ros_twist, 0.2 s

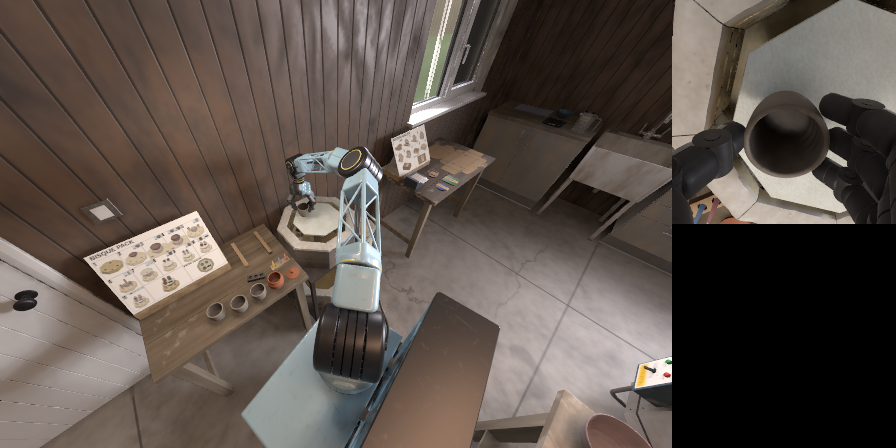R 736 -513 171, 0 0 -100, -67 -74 0, 64, tips 0 -42 176, 30 36 178, 0 44 179, -30 37 178. Base. Head -52 46. Camera -11 139 1031, 43 -55 -72, -79 -61 0

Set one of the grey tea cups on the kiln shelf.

twist: {linear: {x: -0.004, y: -0.007, z: -0.026}, angular: {x: 0.02, y: 0.04, z: 0.00}}
gripper: {position: 0.049}
thumb: {thumb_x: 0.000, thumb_y: 0.000, thumb_z: 0.000}
index: {index_x: 0.000, index_y: 0.000, index_z: 0.000}
middle: {middle_x: 0.000, middle_y: 0.000, middle_z: 0.000}
ring: {ring_x: 0.000, ring_y: 0.000, ring_z: 0.000}
cmd_vel: {linear: {x: 0.000, y: 0.000}, angular: {z: 0.00}}
head: {pan: 0.00, tilt: 0.00}
